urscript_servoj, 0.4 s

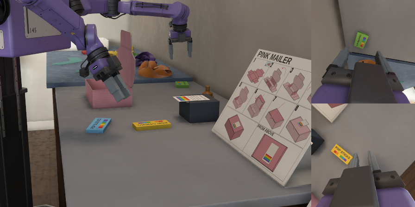R joints 117 36 47 122 -110 -66 120, 516 -136 132, 59 -1 -81, -2 -100 0, 30. L joints 118 90 58 88 -69 -106 -24, 427 623 163, -3 22 -98, -83 -55 -10, 80. Torso joints 755. Base. Camera 1074 -1181 401, -38 89 -24, 92 40 1
servoj([2.0364, 0.6292, 0.8118, 2.1378, -1.9201, -1.1562, 2.0991]) # right
rq_move(173) # right
servoj([2.0613, 1.5706, 1.0161, 1.5344, -1.2020, -1.8506, -0.4162]) # left
rq_move(38) # left
set_torso([0.755])
set_base([0.000, 0.000, 0.0000])

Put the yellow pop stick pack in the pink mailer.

servoj([2.0367, 0.6301, 0.8114, 2.1387, -1.9206, -1.1564, 2.0993]) # right
servoj([1.8706, 1.4051, 0.8622, 1.2113, -1.2336, -1.5031, -0.8372]) # left
set_base([0.000, 0.000, 0.0002])
